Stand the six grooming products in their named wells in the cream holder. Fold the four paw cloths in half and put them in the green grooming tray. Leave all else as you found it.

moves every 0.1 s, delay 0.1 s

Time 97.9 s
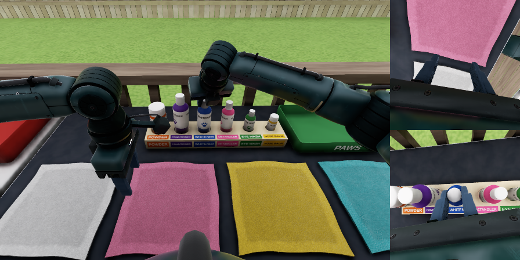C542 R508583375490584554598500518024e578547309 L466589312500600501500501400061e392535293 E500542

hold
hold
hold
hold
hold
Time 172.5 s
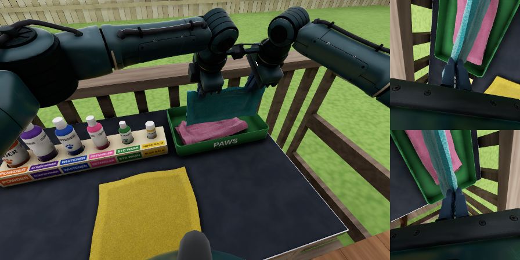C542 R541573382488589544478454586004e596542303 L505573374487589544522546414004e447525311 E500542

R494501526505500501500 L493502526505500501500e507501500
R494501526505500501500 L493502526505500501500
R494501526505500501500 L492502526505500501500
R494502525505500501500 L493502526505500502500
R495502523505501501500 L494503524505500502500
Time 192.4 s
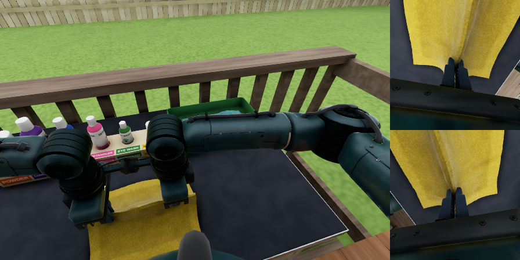C542 R489606306500600501475499597004e564554311 L452607299500600500525500403004e380542279 E500542

R500473500 L500473500
R500472500 L500472500
R500471500 L500472501
R501472501 L502473502
R504475503 L504475503
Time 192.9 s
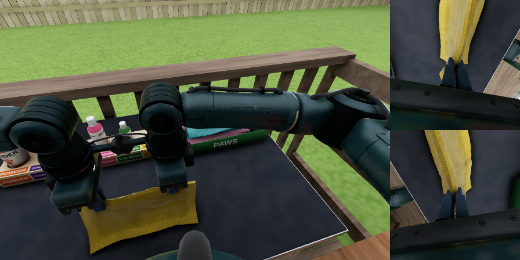C542 R489592306500600500475500597004e563547312 L452592298500600500525500403004e380537279 E500542

R511480507501500500500 L510481507501500501500
R516486510502500500500 L516486511502500501500
R521490513502500501500e524480498 L521490514502500501500
R523493515502500501500e527481496 L523493515502500500500
R525494516502500500500 L524494516503500500500
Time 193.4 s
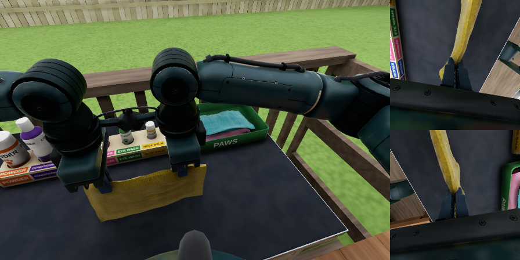C542 R495582310499600502475498597004e570539311 L459582303499600501525502403004e386532286 E500542

R525495516502500500500 L524494516
R525493516502500500500 L524493516503500500500
R525493516502500500500 L524494516503500501500
R524494516503500500500 L524494516503500501500
R524494516503500501500 L524494516e525491514
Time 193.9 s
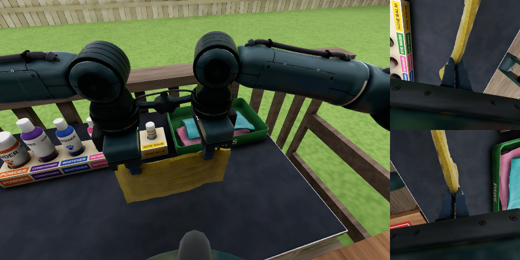C542 R509579319499600506475494597004e583537308 L472579312498600506525506403004e399529298 E500542

R525494516503500501500 L524493516502500500500
R525494516 L524493516503500500500
R525493516502500500500 L524493516503499501500
R525493517503500500500 L524494516503499501500
R524494517503500500500 L523494516503500501500
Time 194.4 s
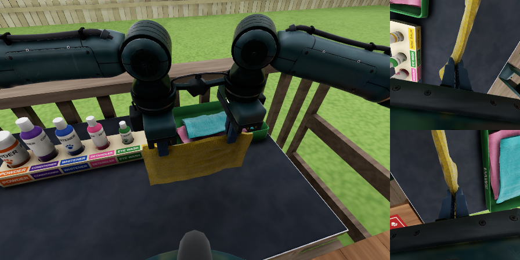C542 R522575328497599510475490596004e595536303 L486575320497600509525510404004e413525305 E500542

R522495518503500500500 L522494517503500500500
R519495521504500501500e514496491 L518496521504500501500
R517496524506500501500 L515498524506500501500
R514498526507500501500 L512499527507500501500
R511500528507500501500 L510499529507500502500
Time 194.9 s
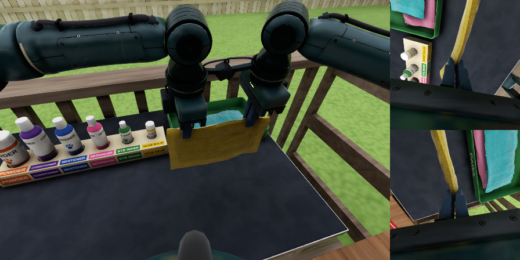C542 R533572339496598517475483595004e602535299 L497572331496599516525517405004e425523309 E500542

R510500530507500502500 L509499530507500502500e515495502
R510500530507500502500 L509499530507501502500e516496502
R510499529507500502500 L509499530507500502500e517497502
R510499529507500501500e501508500 L508500530508500502500
R510499530508500501500e500508500 L508500530508500502500
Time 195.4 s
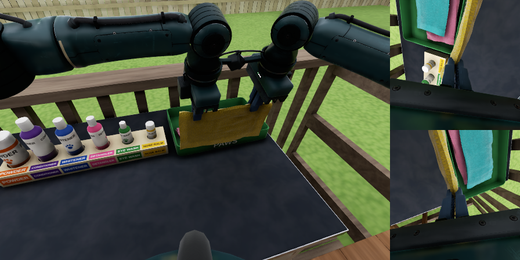C542 R539572355492595529476470592004e604536298 L503572347492596528525529407004e435521310 E500542

R509500530508500501500e499504501 L507500529507500502500
R506499530507500502500 L504500530507500502500
R502500529506500502500 L500501531507500502500
R498501529506500501500 L496502530506500501500
R495501530506500501500 L493502530506500501500
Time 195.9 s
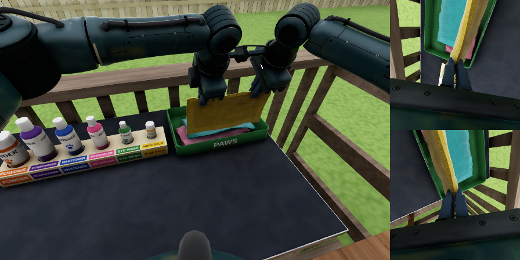C542 R542572371489591540477458588004e602539299 L506571363489591540523541412004e443522311 E500542

R493501530506500501500 L491502530506500502500
R492501530506500501500 L490502531506500502500
R492501530506501501500 L490502531506500502500
R492501529506501502500 L490503530506500502500e506503500
R493501528506500501500 L491502529505500502500e508502499
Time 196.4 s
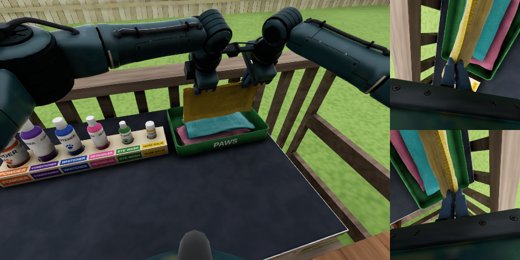C542 R538572387487586549478449583004e593540304 L502572379487586549522550417004e447525311 E500542

R493501526506500501500 L491501527505500501500
R493501525505500501500 L491502525505500501500
R494501523505500501500 L492503524505500501500
R495502520504500501500 L493504521504500502500
R496504517504501501500 L494505518503500502500
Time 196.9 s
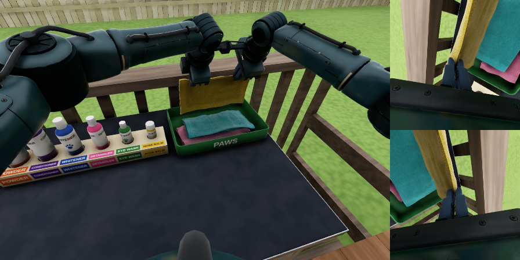C542 R535573401485581557479442578004e583541308 L499573393486581556521558421004e452527311 E500542

R496506514 L494506514503500501500
R497508511502500500500 L495508511
R498508508502500500500 L495509509502500500500
R499509506502500501500 L497510507
R499508505 L497509505501500501500
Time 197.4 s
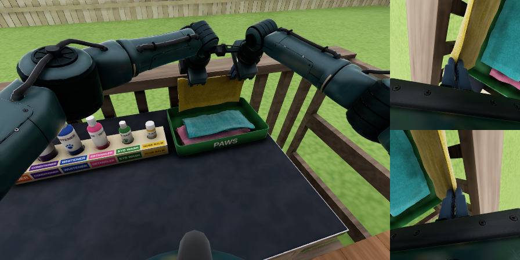C542 R533577409485579560479438576004e577543310 L497576401485579560520561424004e456531311 E500542

R499507504 L497508504501500501500
R499505503 L497506504
R500503502 L498505503
R501502501
hold
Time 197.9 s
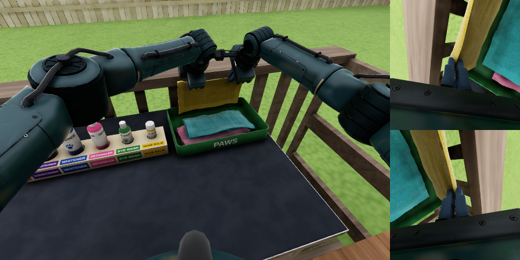C542 R532580411484578561480437575004e575544310 L496580403484578561520563424004e457534311 E500542

hold
hold
hold
hold
hold
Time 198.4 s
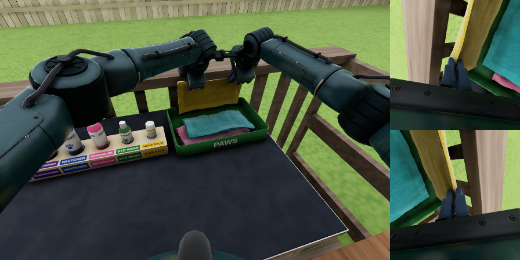C542 R532580411484578561480437575004e575545310 L496580403484578561520563424004e457534311 E500542

hold
hold
hold
hold
hold
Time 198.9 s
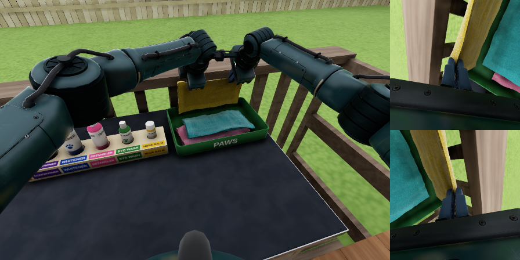C542 R532580411484578561480437575004e575545310 L496580403484578561520563424004e457534311 E500542

hold
hold
R500501500 L498501500
R500502500 L498503500
R501504500 L498505500
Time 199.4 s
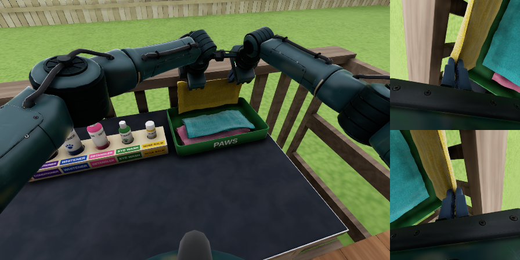C542 R532581411484578561480437575004e575545310 L496580403484578561520563424004e457534311 E500542

R501506501 L498506499
R501508501 L498508499
R501510500e502502499 L497510500501499501500
R502511499501501499500 L498511499
R503511498 L499511497
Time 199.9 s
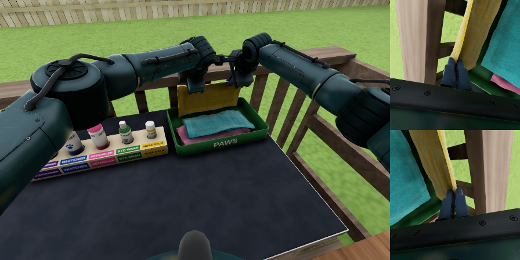C542 R532584411484578561480437575004e575546310 L496584403484578561520563425004e457536311 E500542

R503511495 L499511494
R504510493 L499509492
R505508491 L500508491
R505508490 L500508490
R505509490 L500509489
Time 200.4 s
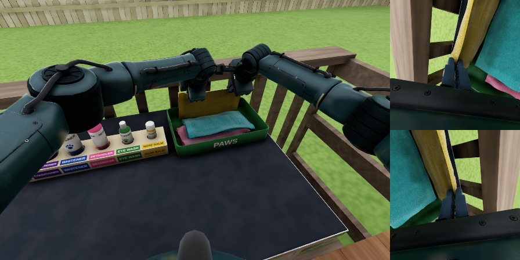C542 R532590408484577561480437575004e579549309 L497590399484578561520563425004e454538312 E500542

R505508490 L500508490
R505508490 L500508490
R505508490500500500500 L501508489
R505508490 L501508489
R505508490 L501508489e496497501
